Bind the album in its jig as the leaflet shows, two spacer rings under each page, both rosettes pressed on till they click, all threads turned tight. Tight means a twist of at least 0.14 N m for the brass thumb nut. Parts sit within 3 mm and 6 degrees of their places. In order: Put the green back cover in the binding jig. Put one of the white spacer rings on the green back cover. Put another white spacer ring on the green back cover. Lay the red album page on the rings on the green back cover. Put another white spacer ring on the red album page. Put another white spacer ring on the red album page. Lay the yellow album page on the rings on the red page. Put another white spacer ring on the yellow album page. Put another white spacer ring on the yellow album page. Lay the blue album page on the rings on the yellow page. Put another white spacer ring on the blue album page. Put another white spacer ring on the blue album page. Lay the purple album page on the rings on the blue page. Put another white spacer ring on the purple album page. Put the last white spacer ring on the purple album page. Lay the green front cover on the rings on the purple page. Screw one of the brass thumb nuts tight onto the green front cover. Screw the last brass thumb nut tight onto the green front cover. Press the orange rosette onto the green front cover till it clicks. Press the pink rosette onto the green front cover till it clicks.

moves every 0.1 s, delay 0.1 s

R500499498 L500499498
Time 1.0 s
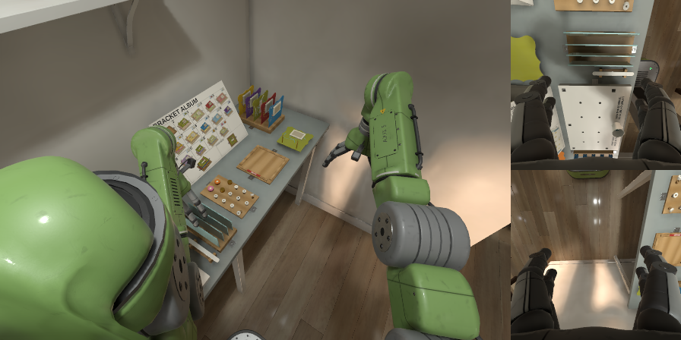C549 R569631361500600500417500556126t518426647i518574647m482574647r482426647e557583286 L442652343500600500583500444126t518574647i518426647m482426647r482574647e462617274 E534549

E490502
E465508
E432515
E403521
L501499499 E387524
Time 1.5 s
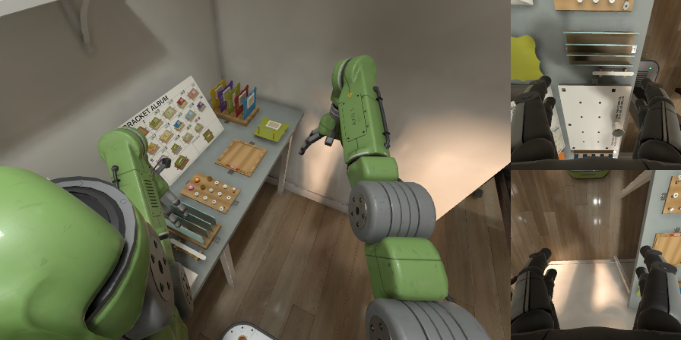C551 R545630372500600500409500541126t518426647i518574647m482574647r482426647e547582296 L423651332500600500591500459126t518574647i518426647m482426647r482574647e454616267 E524551

E389524
E410520
E443512
hold
hold
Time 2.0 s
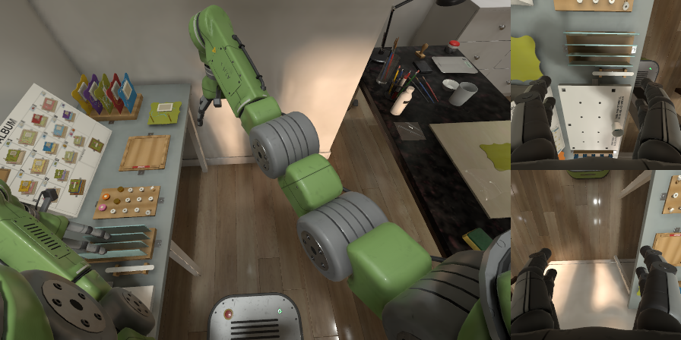C557 R472628378500600500400500493126t518426647i518574647m482574647r482426647e509580312 L383649286500600500600500507126t518574647i518426647m482426647r482574647e441614243 E496557

hold
hold
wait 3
R502500499501499500500
R502503500501497499500
R503507500502495498500
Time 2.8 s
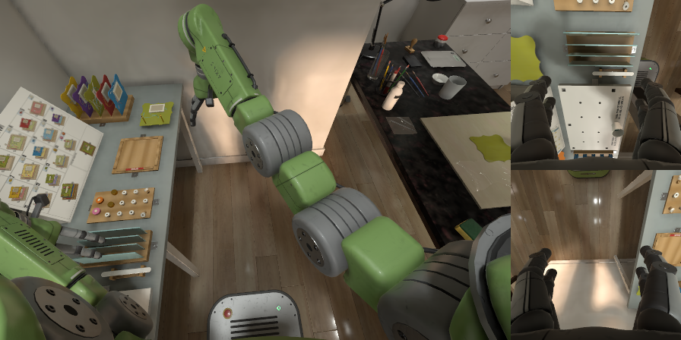C558 R469628378500600501401500490126t518426647i518574647m482574647r482426647e508580312 L382649284500600500600500509126t518574647i518426647m482426647r482574647e441614242 E495557

R504511501504492496500
R504516502505488494500
R505519503506485493500
R505522504507482492500
R505525504508479490500
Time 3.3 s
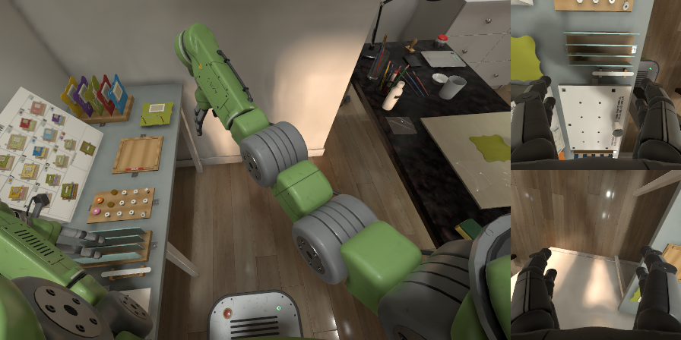C558 R471636380509599510405512470126t518426647i518574647m482574647r482426647e506585310 L382649284500600500600500509126t518574647i518426647m482426647r482574647e441614242 E495557

R505526505509476488500
R505527505509473486500e497521486
R503528506509469484500e498521483
R501528505510466482500e499525480
R499528504510464480500e501529477
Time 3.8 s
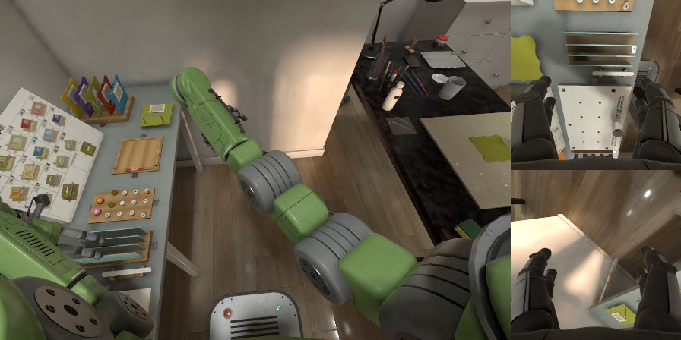C557 R473652384523591533439540432126t518426647i518574647m482574647r482426647e505597303 L382649284500600500600500509126t518574647i518426647m482426647r482574647e441614242 E495557

R495526502510461478500 L501499499
R491525500511459475500
R487521499512457474500
R482517497513457473500
R478510496516458474500
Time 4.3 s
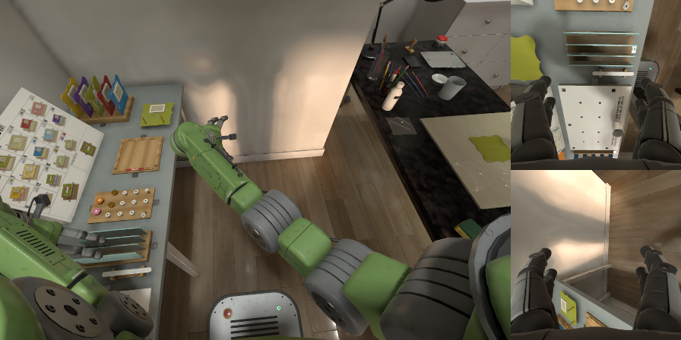C557 R468664387521571567522564426126t518426647i518574647m482574647r482426647e507613290 L382649284500600500600500509126t518574647i518426647m482426647r482574647e441614242 E495557

R474501496518461477500
R471489497521464481500
R469476498524467486500
R469464498525470492500
R470452497526473498500
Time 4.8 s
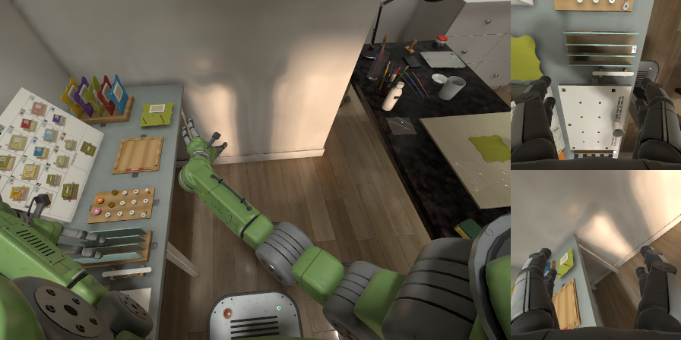C557 R449656386483533593579561493126t518426647i518574647m482574647r482426647e516627275 L382649284500600500600500509126t518574647i518426647m482426647r482574647e441614243 E495557

R473443495526474501500
R477439491526475502500
R481438486527475500500
R485442481527476496500
R489450477527477491500
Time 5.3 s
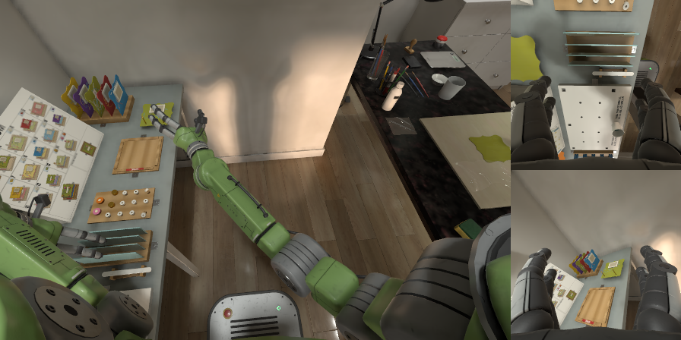C557 R436628381445495583571550550126t518426647i518574647m482574647r482426647e522630272 L382649284500600500600500509126t518574647i518426647m482426647r482574647e441614243 E495557

R492461473528478486500e512500500
R495473471530479481500
R499487472530481477500
R503498474531482474500
R508511476530483472500
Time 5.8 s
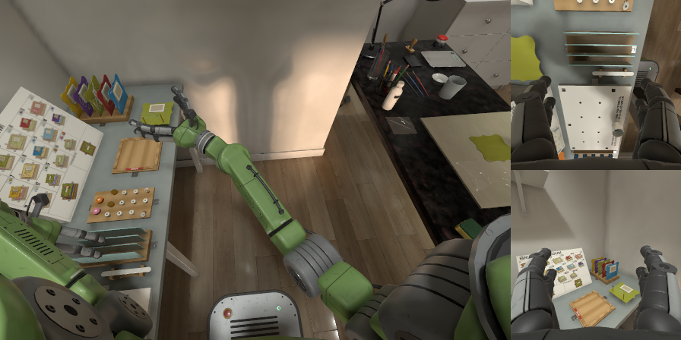C557 R431612366414484549551490585126t518426647i518574647m482574647r482426647e528629272 L382649284500600500600500509126t518574647i518426647m482426647r482574647e441613243 E495557

R513520478529483470500
R519527480527483469500e508495504
R526533484525484469500e508494504
R533537487523484469500e508494504 Le500501500
R539540489521484469500
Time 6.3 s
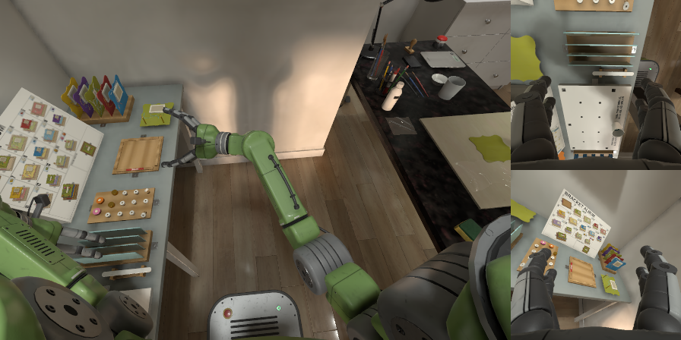C557 R442631354405524519496428570126t518426647i518574647m482574647r482426647e534629273 L382650284500600500600500509126t518574647i518426647m482426647r482574647e441615243 E495557

R545540492518484469500
R551538495516485469500
R555535496514485470500
R558532496511486471500
R561528497509487472500
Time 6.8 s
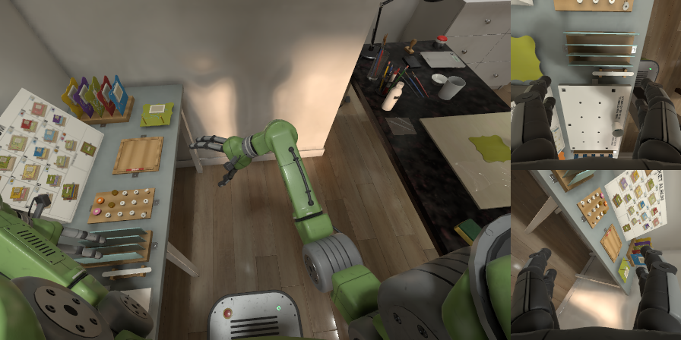C557 R466651350423564509445428541126t518426647i518574647m482574647r482426647e537628273 L382650284500600500600500509126t518574647i518426647m482426647r482574647e441615243 E495557

R562523498507487473500
R561519497505488474500
R560515497504490475500
R557510497503490477500
R554507496501491479500
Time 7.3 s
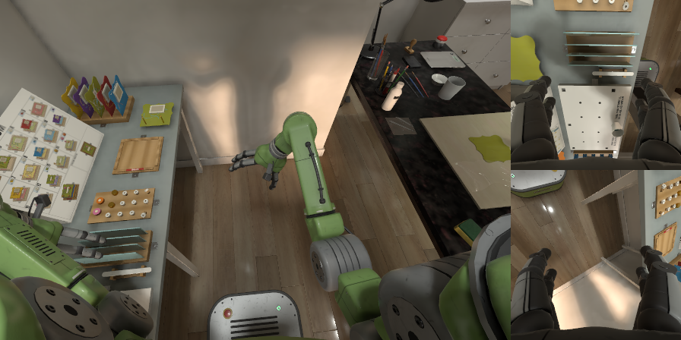C557 R500663349459591505411459518126t518426647i518574647m482574647r482426647e541626272 L382650284500600500600500509126t518574647i518426647m482426647r482574647e441615243 E495557

R550504496500493481500e503500503
R545501496500494483500
R540499496499494485500
R535498496499495487500
R529498496499496489500
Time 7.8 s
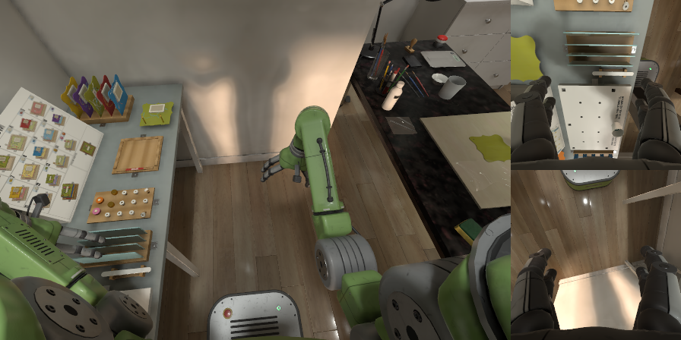C557 R525664346488599501401488504126t518426647i518574647m482574647r482426647e543624272 L382649284500600500600500509126t518574647i518426647m482426647r482574647e440614243 E495557

R522497497499497491500
R516497498499498494500
R511498498499499496500
hold
hold
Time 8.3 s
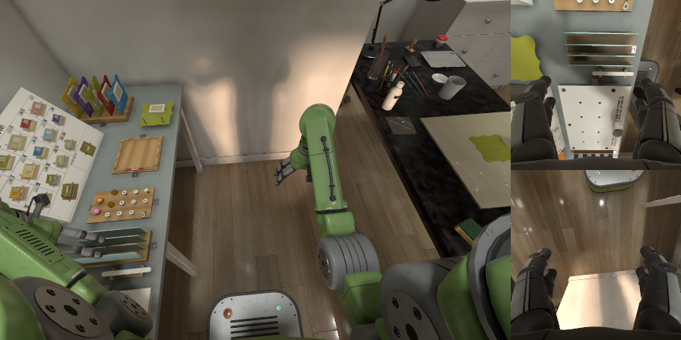C557 R535664345500600499400500500126t518426647i518574647m482574647r482426647e543623272 L382649284500600500600500509126t518574647i518426647m482426647r482574647e440614243 E495557

hold
hold
hold
R501499499
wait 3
B501499502
B503496506
B507491512
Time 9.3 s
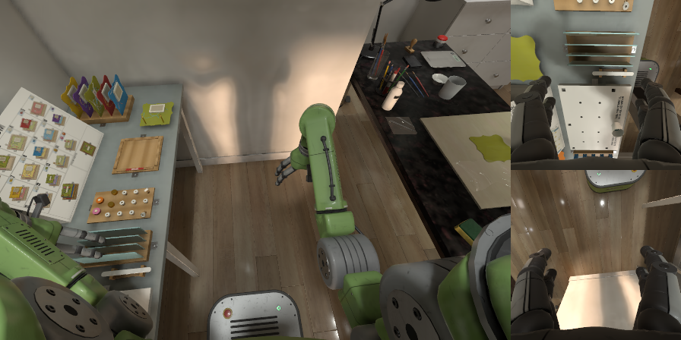C557 R535663345500600499400500500126t518426647i518574647m482574647r482426647e543623273 L382649284500600500600500509126t518574647i518426647m482426647r482574647e441614243 E495557

R501500500 B510486519
B514482526
B517478531
B521474537
B524471543
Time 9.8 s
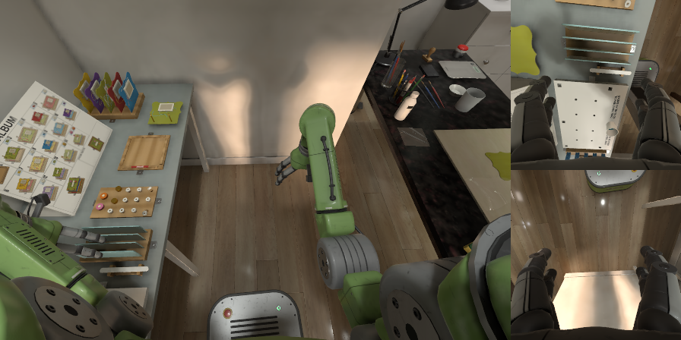C557 R535663346500600500400500500126t518426647i518574647m482574647r482426647e544623275 L382649285500600500600500509126t518574647i518426647m482426647r482574647e442614244 E495557

B527467549
B530464554
B533461558
B535458562
B538454567
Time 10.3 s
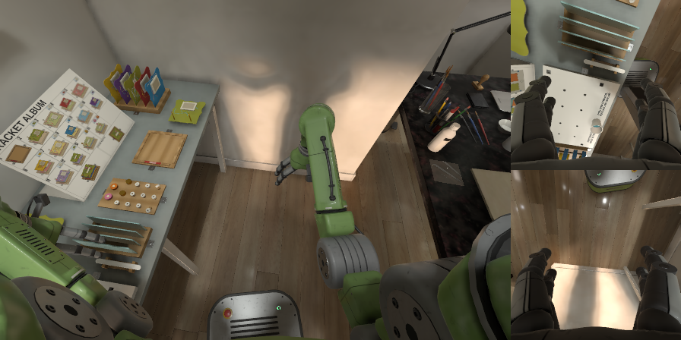C557 R535663346500600500400500500126t518426647i518574647m482574647r482426647e543623273 L382649285500600500600500509126t518574647i518426647m482426647r482574647e441614244 E495557

B540452571
B542451573
B544449576
R500500500 B546447579
B547446581
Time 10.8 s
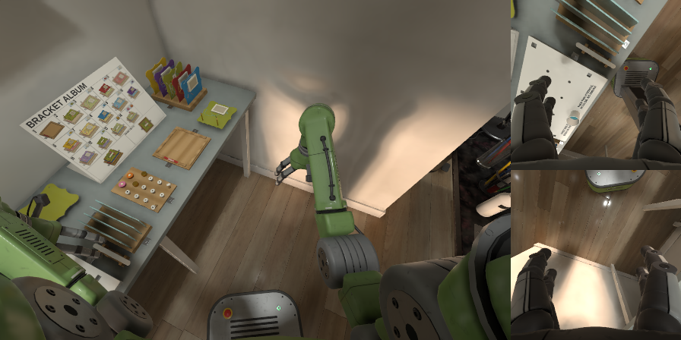C557 R534663346500600500400500500126t518426647i518574647m482574647r482426647e543623273 L382649285500600500600500509126t518574647i518426647m482426647r482574647e440614244 E495557

B548445583
B548445584
B549444584
B549444584
B549444584
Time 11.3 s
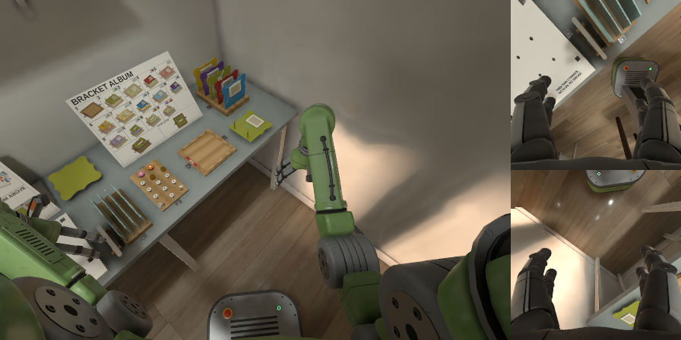C557 R534663346500600499400500500126t518426647i518574647m482574647r482426647e543623273 L382649285500600500600500509126t518574647i518426647m482426647r482574647e440614243 E495557

B548445583
B547446581
B545448579
B544449577
B543450575
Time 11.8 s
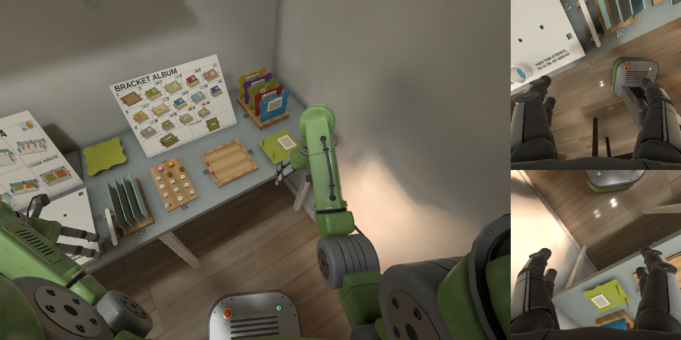C557 R534664345500600499400500500126t518426647i518574647m482574647r482426647e542623272 L382649284500600500600500509126t518574647i518426647m482426647r482574647e440614243 E495557

B541452571
B538455567
B536458563
B533460559
B530463554
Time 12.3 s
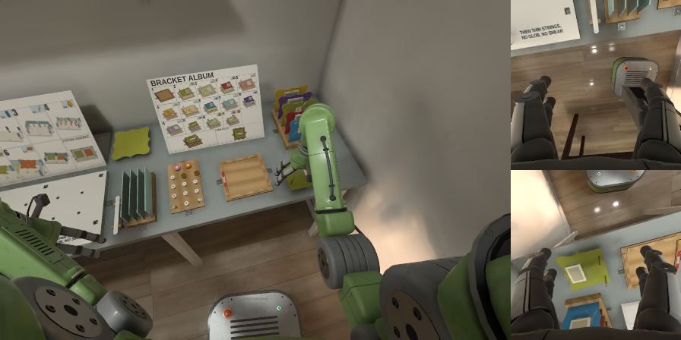C557 R534664345500600499400500500126t518426647i518574647m482574647r482426647e542623272 L382649284500600500600500509126t518574647i518426647m482426647r482574647e440614243 E495557

B527467549
B524471543
B521474538
B517478532
B514482526
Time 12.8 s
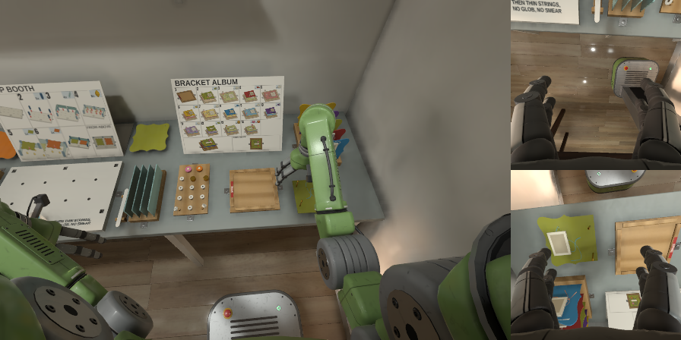C558 R534664345500600499400500500126t518426647i518574647m482574647r482426647e543623273 L382649284500600500600500509126t518574647i518426647m482426647r482574647e441614243 E495557

B511486520
B507490513
B503495507
hold
hold
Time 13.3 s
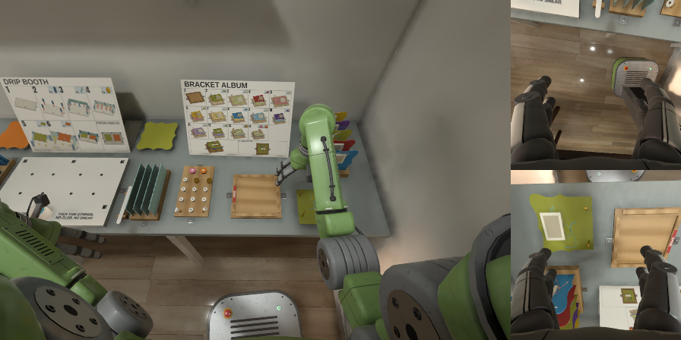C558 R534664345500600499400500500126t518426647i518574647m482574647r482426647e543623271 L382649284500600500600500509126t518574647i518426647m482426647r482574647e440614242 E495557

hold
hold
hold
hold
hold
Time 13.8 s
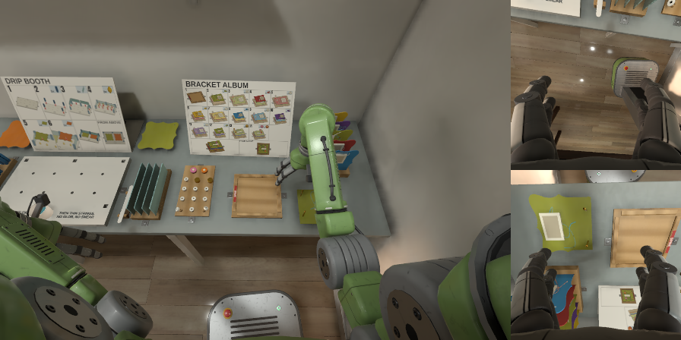C557 R535663345500600499400500500126t518426647i518574647m482574647r482426647e543623272 L382649284500600500600500509126t518574647i518426647m482426647r482574647e441614243 E495557

hold
hold
L500500499
L501502499499501500500
L501505500498501500500
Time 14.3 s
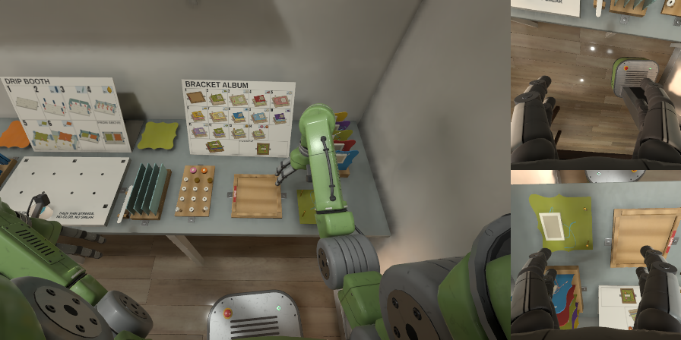C557 R535663345500600499400500500126t518426647i518574647m482574647r482426647e543623272 L382649284500600500600500509126t518574647i518426647m482426647r482574647e441614243 E495557

L502509500497502499500
L502513499496504498500
L502517499495505498500
L503522499493506498500
L503525499492507498500
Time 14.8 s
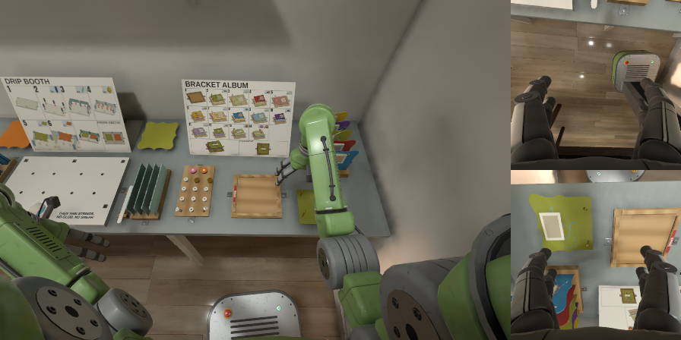C557 R535663345500600499400500500126t518426647i518574647m482574647r482426647e543623272 L383655284502600493600498503126t518574647i518426647m482426647r482574647e440616244 E495557

L504527498491508498500
L504529496489510499500
L500529493486515501500
L494523488483522505500
Re500499500 L487512483480528509500e506515500
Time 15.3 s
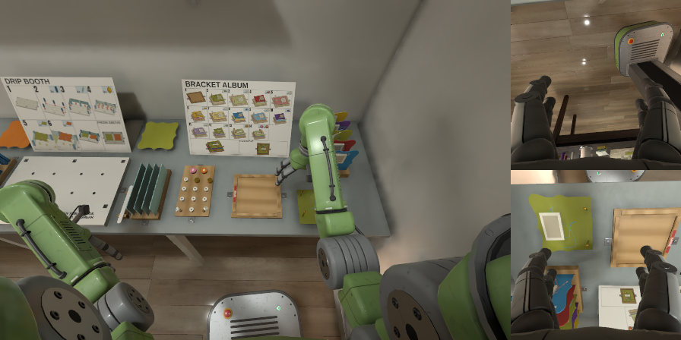C557 R535663345500600499400500500126t518426647i518574647m482574647r482426647e543623272 L383672281499595469598494481126t518574647i518426647m482426647r482574647e439621247 E495557

L482501482477531511500
L479491484475533512500
L478482488472534513500
L478474494468535513500
L481466502464535513500
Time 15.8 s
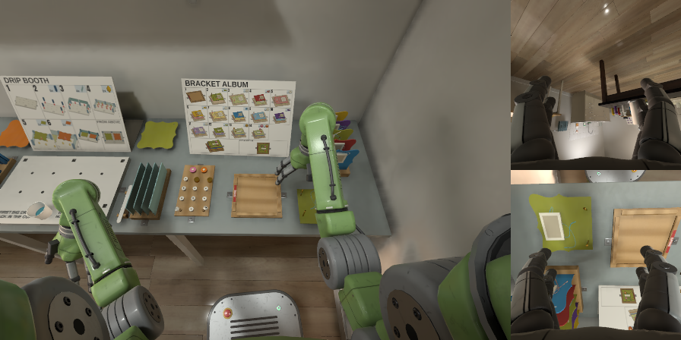C557 R535662345500600499400500500126t518426647i518574647m482574647r482426647e543622272 L372669273459573445576493435126t518574647i518426647m482426647r482574647e442625245 E495557

L485458511460534514500
L492450520456533516500
L503444530452532519500
L517440539449529522500
L532438547447525525500
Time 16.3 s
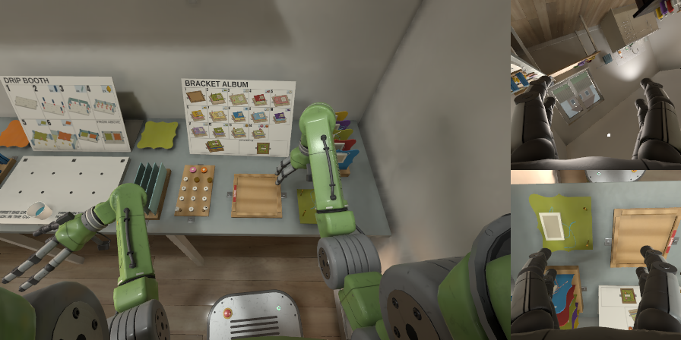C557 R535663345500600499400500500126t518426647i518574647m482574647r482426647e543622272 L365643282412511453534447423126t518574647i518426647m482426647r482574647e447625240 E495557

L500499499499500501500
hold
R500500500
L500500498
hold
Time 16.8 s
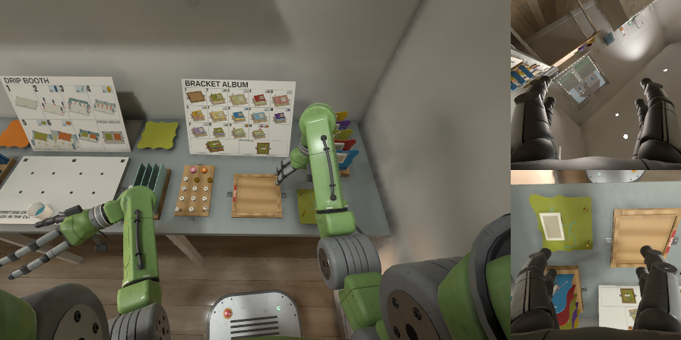C557 R535663345500600499400500500126t518426647i518574647m482574647r482426647e543622272 L366640284410504457533441426126t518574647i518426647m482426647r482574647e447625240 E495557

hold
L499499499499501500500
R500500499 L497497502496502499500
L494494504492503499500
L490490508487505499500
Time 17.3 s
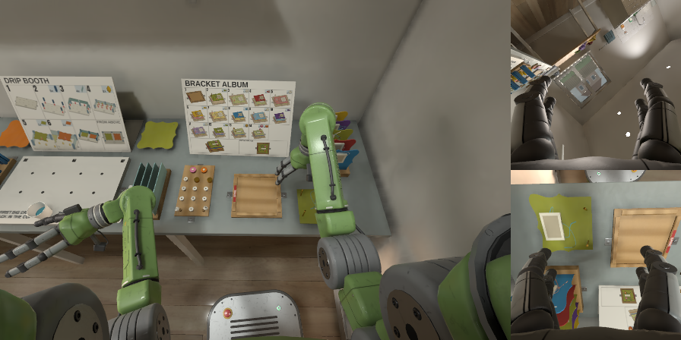C557 R534663345500600499400500500126t518426647i518574647m482574647r482426647e543622272 L365639285409503458531438428126t518574647i518426647m482426647r482574647e447625240 E495557

L487487513483507498500e499502502
L485484517479509498500e499503502
L483482520475510499500e499503502
L482481524472511500500
L481480528468512501500
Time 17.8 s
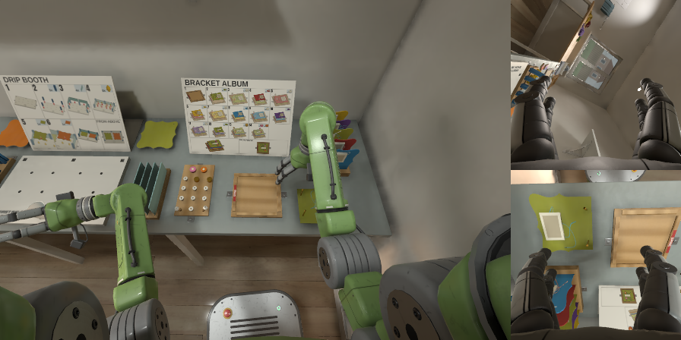C557 R535662345500600499400500500126t518426647i518574647m482574647r482426647e543621272 L356630295404492473520414453126t518574647i518426647m482426647r482574647e446624241 E495557

L481479532464513502500
L482479535461513503500
L484481537459513505500
L486483539457514507500
L488485541456514510500
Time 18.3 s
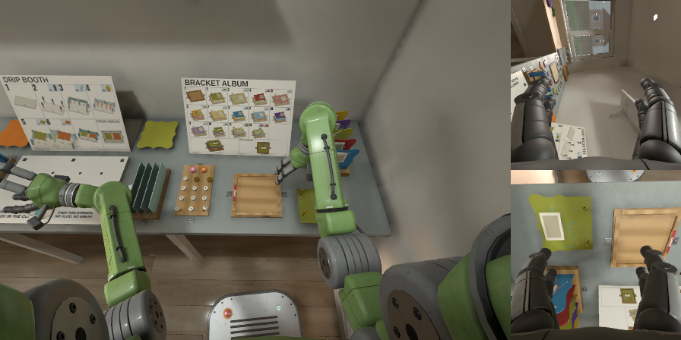C557 R535662345500600499400500500126t518426647i518574647m482574647r482426647e543621272 L345618317403478510524406524126t518574647i518426647m482426647r482574647e444622244 E495557

L492488541455514513500
L496491540455513515500
L499495538455513517500
L502498536457514520500
L505501533458514522500
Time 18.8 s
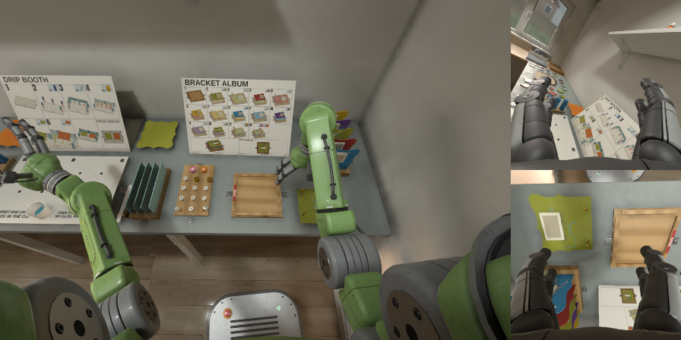C557 R535662345500600499400500500126t518426647i518574647m482574647r482426647e543621272 L343614340417476551556463574126t518574647i518426647m482426647r482574647e441619247 E495557

L507505528460514523500
L509507524463514524500
L510510519466514524500
L511511514469513524500
L514509514470515526500
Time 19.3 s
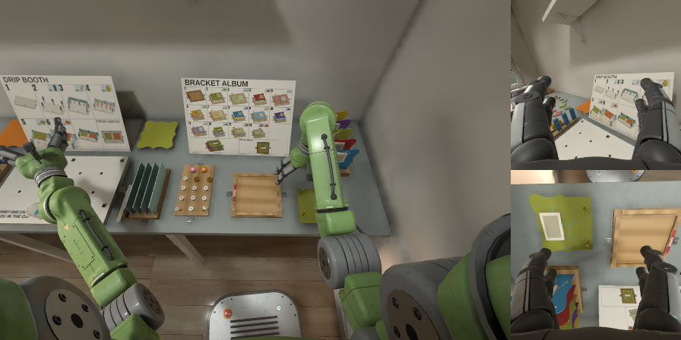C557 R534662345500600500400500500126t518426647i518574647m482574647r482426647e543621272 L347619353438488577572531563126t518574647i518426647m482426647r482574647e439632248 E495557

L513509510475514523500
L511511505479513520500
L510510501482512518500
L508509500485510515500
L506508500489508512500
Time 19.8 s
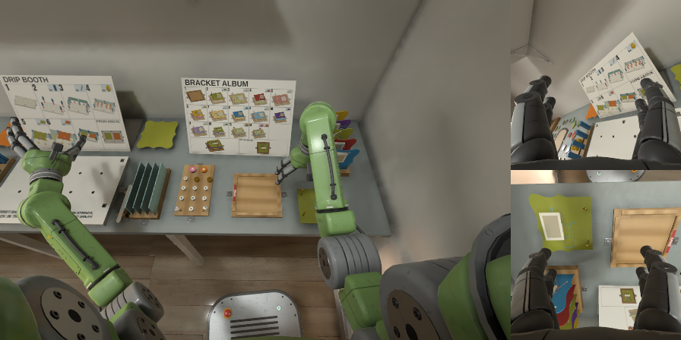C557 R535662345500600500400500500126t518426647i518574647m482574647r482426647e543621272 L354625357460504592559577523126t518574647i518426647m482426647r482574647e435641249 E495557

L505506499492506509500
L504504499495504506500
L502501499497502503500
hold
hold
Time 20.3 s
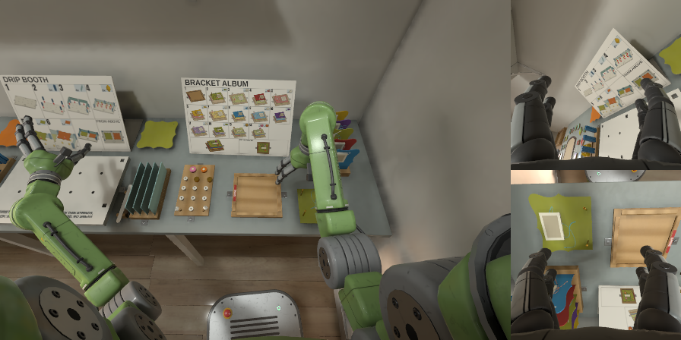C557 R535662345500600499400500500126t518426647i518574647m482574647r482426647e543621272 L356628357467510594550586509126t518574647i518426647m482426647r482574647e434641250 E495557

hold
hold
hold
L501498498
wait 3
L502499499500500501500
L507502503498502503500
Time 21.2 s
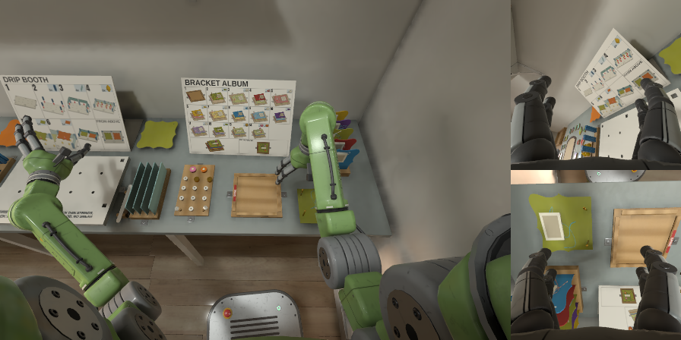C557 R535662345500600499400500500126t518426647i518574647m482574647r482426647e543621272 L356628357467510594550586509126t518574647i518426647m482426647r482574647e434641250 E495557

L517506509493507508500
L529511516488513514500
Re500501501 L542516520483518521500e500494506
L554522521480524527500
L564526520478531533500
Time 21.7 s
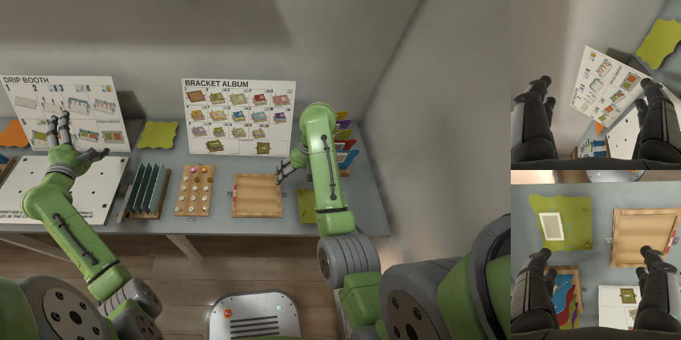C557 R535663345500600499400500500126t518426647i518574647m482574647r482426647e543623272 L371636365483523596525595481126t518574647i518426647m482426647r482574647e434641251 E495557

L571529515477538538500
L576531507478544542500
L577531497480550544500
L574530486483556545500
L567527477485561545500
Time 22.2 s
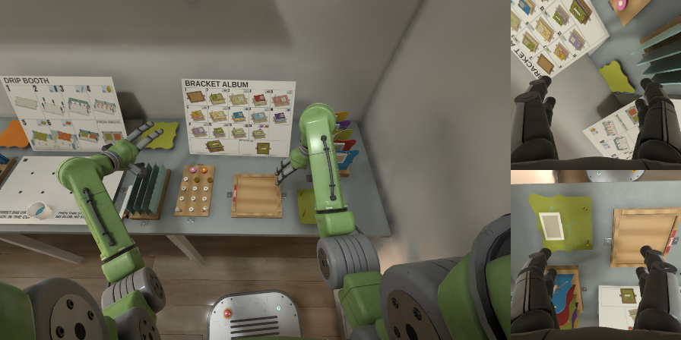C557 R535663345500600499400500500126t518426647i518574647m482574647r482426647e543623272 L411653368520561576432565466126t518574647i518426647m482426647r482574647e436640257 E495557

L558523470487564542500
L547517465488565539500
L535511464489565535500
L525505465490562530500
L516501469490557525500
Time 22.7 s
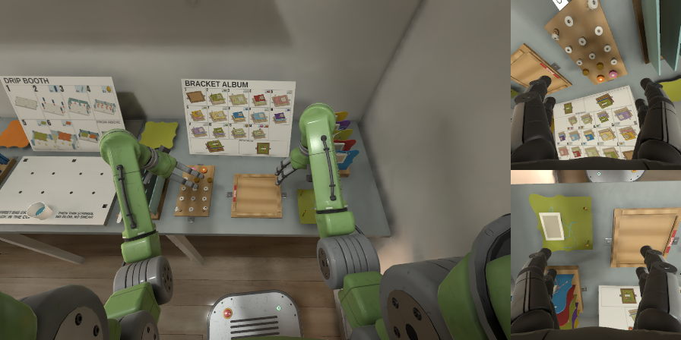C558 R534663345500600499400500500126t518426647i518574647m482574647r482426647e543623272 L438665348522594525429498571126t518574647i518426647m482426647r482574647e441636264 E495557

L509497474490551521500
L505495479491543517500
L502494484493534513500
L500495489494525509500
L499496493496514505500
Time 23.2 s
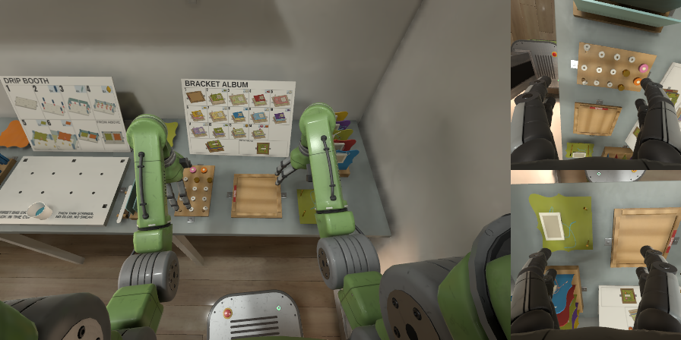C557 R534663345500600499400500500126t518426647i518574647m482574647r482426647e543623272 L440663338502600501496499600126t518574647i518426647m482426647r482574647e445629265 E495557

L500498497498506502500
hold
hold
L500499499
hold
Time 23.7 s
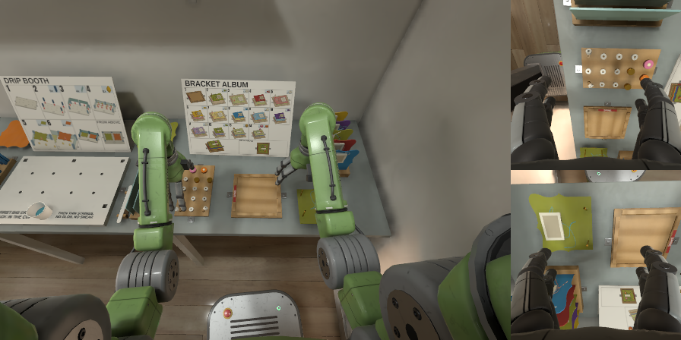C558 R534663345500600499400500500126t518426647i518574647m482574647r482426647e543623272 L440662337500600499502501600126t518574647i518426647m482426647r482574647e446627265 E495557

hold
hold
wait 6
R512506494t500502500i500498500m500498500r500502500 L506500506501500501500
R525513490t500508500i500492500m500492500r500508500e507507488 L513501513e504497512
R535520487t500512500i500488500m500488500r500512500e509511484 L520502518500499502500e506493516
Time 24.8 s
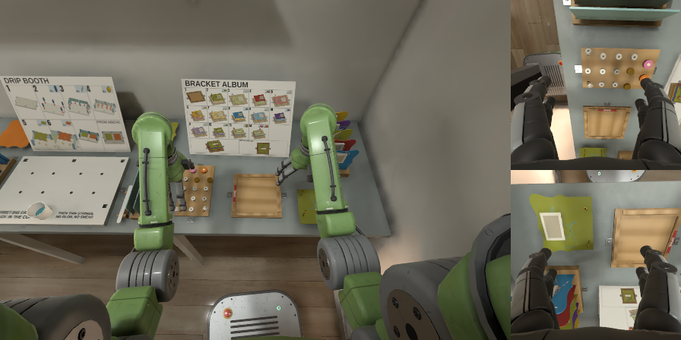C557 R537664344500600499400500500126t518427647i518573647m482573647r482427647e544623271 L441663338500600500501500600126t518574647i518426647m482426647r482574647e446628266 E495557

R540523485t500511500i500489500m500489500r500511500e509513483 L522502520e508491518
R539524485500501500500t500508500i500489500m500489500r500511500e507515484 L518501517501500501500e507491514
R533521487t500505500i500489500m500489500r500511500 L512500512502500501500e505493508
R523518490t500505500i500489500m500489500r500511500e503507495 L506500506e503498505
R514516493501500499500t500506500i500489500m500489500r500511500
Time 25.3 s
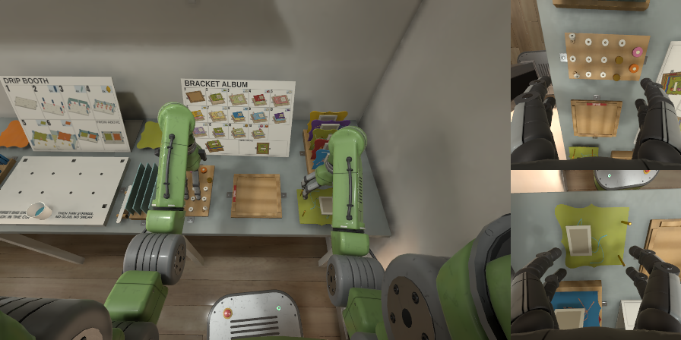C558 R555675337499600499400499501097t518442647i518555647m482555647r482445647e548630263 L450663348497600500500500600126t518574647i518426647m482426647r482574647e449623273 E495557

R510515495t500507499i500489495m500489495r500511495 L500499499500500500500
R509517495t500508500i500489491m500489491r500511491
R508517496t500509499i500495494m500495494r500505494
R507515496t500509495i500497495m500497495r500503495
R504508497t500509491
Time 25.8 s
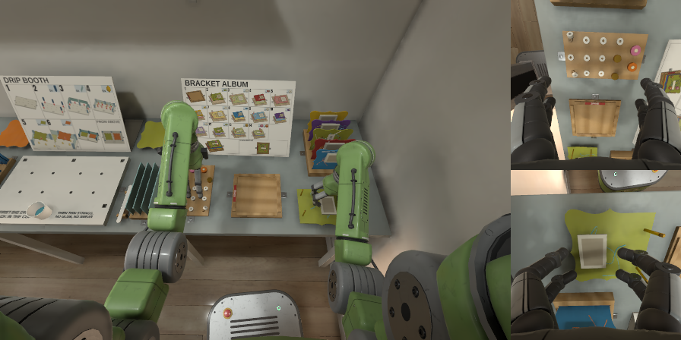C557 R562685335500600500400500501068t518454647i518538640m482538640r482462640e549633260 L451663348496600500501500600126t518574647i518426647m482426647r482574647e449623274 E495557

Rt500503499i500496498m500496498r500504498
Rt500502505i500492498m500492498r500508498
Rt500501499i500501500m500501500r500499500
R500500499t500502497i500500499m500500499r500500499
Rt500500495i500504501m500504501r500496501
